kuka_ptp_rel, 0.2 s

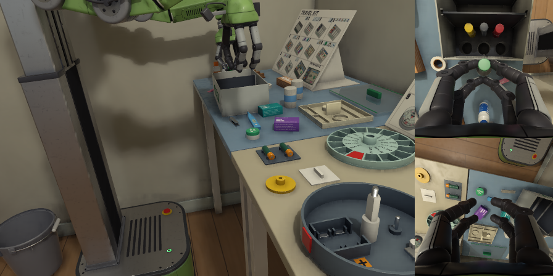R joints 22 -29 90 51 122 146 -4, 433 -338 998, 0 0 -100, -22 97 0, 24, tips 18 -20 147, 18 20 147, -18 20 147, -18 -19 146. L joints -4 -17 77 35 54 -116 40, 498 104 899, -1 -25 -97, -100 8 -1, 16, tips 19 17 145, 18 -16 145, -18 -6 147, -18 4 146. Torso joints 778. Base. Camera 246 -1069 1147, 10 91 -41, 98 -16 -11

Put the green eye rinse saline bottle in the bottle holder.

R: PTP_REL {A1 0.04, A2 -0.24, A3 0.10, A4 0.18, A5 0.01, A6 0.00, A7 -0.04}
R: GRIP(24.6)
L: PTP_REL {A1 -0.04, A2 -0.55, A3 1.28, A4 0.04, A5 0.56, A6 -1.02, A7 0.78}
L: GRIP(1.7)
